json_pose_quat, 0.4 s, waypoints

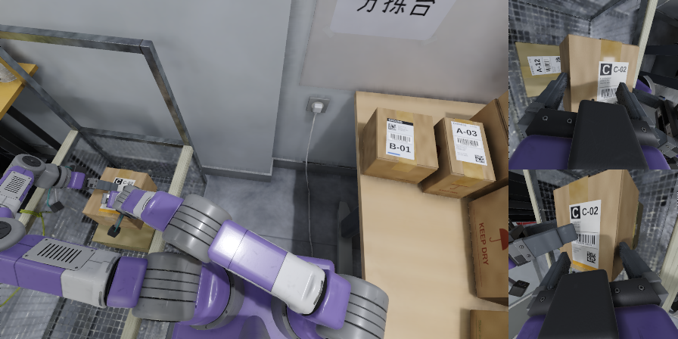R 254 479 626, 21 57 -79, 14 -82 -55, 94. L 301 568 617, 23 -44 -87, -12 -90 42, 94. Camera 32 9 1429, 45 6 -89, 14 -99 0
{"right": {"position": [0.254, 0.479, 0.626], "rotation": [0.298, -0.946, -0.036, -0.121], "gripper": 0.094}, "left": {"position": [0.301, 0.568, 0.617], "rotation": [0.221, 0.966, -0.032, 0.127], "gripper": 0.094}}

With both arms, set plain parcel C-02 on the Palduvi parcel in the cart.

{"right": {"position": [0.255, 0.491, 0.562], "rotation": [0.316, -0.943, -0.032, -0.102]}, "left": {"position": [0.299, 0.567, 0.543], "rotation": [0.241, 0.965, -0.029, 0.101]}}
